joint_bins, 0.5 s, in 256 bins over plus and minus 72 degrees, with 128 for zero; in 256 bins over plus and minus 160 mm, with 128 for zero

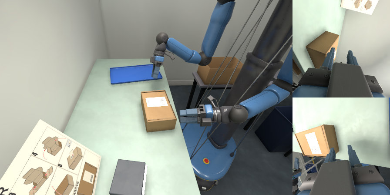R joints 12 -3 123 24 -107 8, 447 -207 137, 28 34 -90, -12 -92 -38, 40. L joints 11 -31 119 70 -36 19, 437 156 140, 89 -40 -23, 24 -4 97, 40. Torso joints 697. Base. Camera 732 532 635, -23 -72 -65, -96 28 2

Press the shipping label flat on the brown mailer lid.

133 128 128 128 127 124 108 128 128 128 128 128 128 110 128 128 128 128
